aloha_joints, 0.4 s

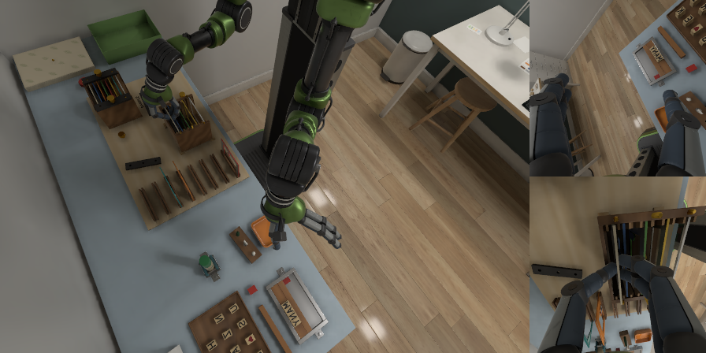R joints -25 -8 113 -15 -74 -154, 420 -83 137, -10 0 -99, -99 1 10, 0, tips 0 -8 145, 12 8 147, -12 8 146. L joints 38 0 133 0 -110 91, 336 535 319, -18 68 -71, 67 -45 -59, 126, tips 0 75 145, 12 -74 147, -12 -74 147. Torso joints 751. Base. Camera 521 545 917, -30 -30 -91, -83 55 9
[0.666, -0.006, 2.317, 0.000, -1.927, 1.585, 1.00, 0.000, 0.075, 0.145, 0.012, -0.074, 0.147, -0.012, -0.074, 0.147, -0.443, -0.147, 1.975, -0.261, -1.290, -2.683, 0.00, 0.000, -0.008, 0.145, 0.012, 0.008, 0.147, -0.012, 0.008, 0.146, 0.751, 0.000, 0.000, 0.000]

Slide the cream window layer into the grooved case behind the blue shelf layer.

[0.666, -0.006, 2.317, 0.000, -1.928, 1.585, 1.00, 0.000, 0.075, 0.145, 0.012, -0.074, 0.147, -0.012, -0.074, 0.147, -0.442, -0.147, 1.974, -0.260, -1.290, -2.683, 0.08, 0.000, -0.015, 0.146, 0.012, 0.014, 0.147, -0.012, 0.014, 0.146, 0.751, 0.000, 0.000, 0.000]
